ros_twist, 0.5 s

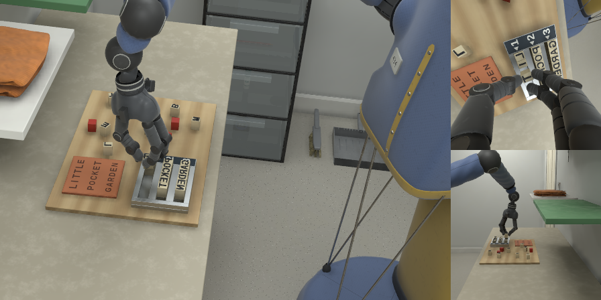R 762 28 94, -18 6 -98, -76 62 17, 11, tips 0 -18 176, 15 19 179, -15 12 176. Base. Camera 955 1357 1148, -22 -76 -61, -97 21 9

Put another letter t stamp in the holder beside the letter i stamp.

twist: {linear: {x: -0.001, y: -0.004, z: -0.033}, angular: {x: -0.02, y: 0.09, z: -0.10}}
gripper: {position: 0.000}
thumb: {thumb_x: 0.000, thumb_y: 0.000, thumb_z: 0.000}
index: {index_x: 0.000, index_y: 0.000, index_z: 0.000}
middle: {middle_x: 0.000, middle_y: 0.000, middle_z: 0.000}
cmd_vel: {linear: {x: 0.000, y: 0.000}, angular: {z: 0.000}}
